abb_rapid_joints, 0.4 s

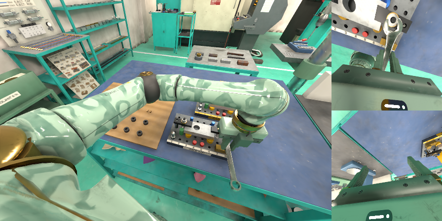R joints 133 63 -116 116 -121 82 -149, 532 -305 1060, 49 1 -87, 0 100 1, 110. L joints 89 8 -80 94 123 -123 -30, 441 -27 945, 0 0 -100, 39 -92 0, 18. Torso joints 286. Base. Camera 154 43 1324, 59 38 -71, 54 -84 0
T_ROB_R: MoveAbsJ [133.2,62.9,-116.1,116.4,-121.5,82.1,-148.9], vmax, fine, tool0;
T_ROB_R: g_MoveTo 110.0;
T_ROB_L: MoveAbsJ [88.6,7.8,-79.8,94.3,122.7,-123.2,-29.7], vmax, fine, tool0;
T_ROB_L: g_MoveTo 18.0;
Set_torso [286.3];
Set_base [0.0,0.0,0.0];

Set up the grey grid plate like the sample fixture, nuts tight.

T_ROB_R: MoveAbsJ [133.2,62.9,-116.0,116.5,-121.5,82.1,-148.8], vmax, fine, tool0;
T_ROB_L: MoveAbsJ [87.1,10.6,-78.3,98.1,123.1,-125.7,-39.6], vmax, fine, tool0;
T_ROB_L: g_MoveTo 0.3;
